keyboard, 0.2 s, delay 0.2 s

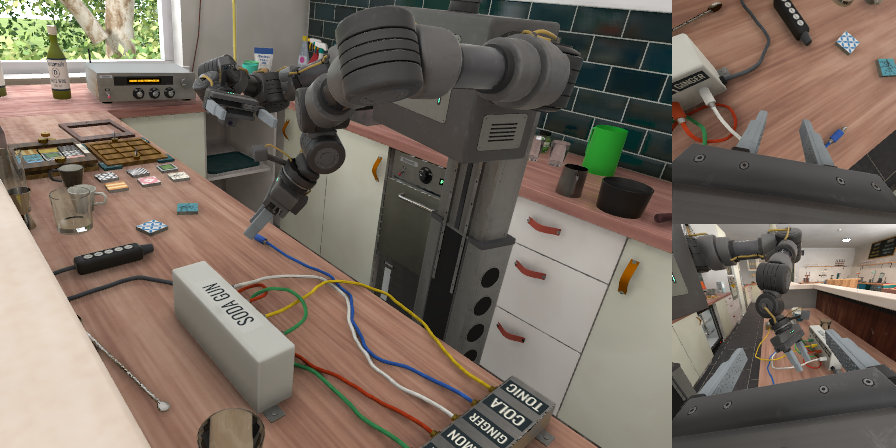R -166 250 1011, 55 7 -83, -81 -21 -55, 110. L -123 418 841, -58 81 2, 4 1 100, 46. Camera 526, 4 43 90, 100 -9 0

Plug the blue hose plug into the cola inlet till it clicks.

L> d2 f6 w33 e8 x1
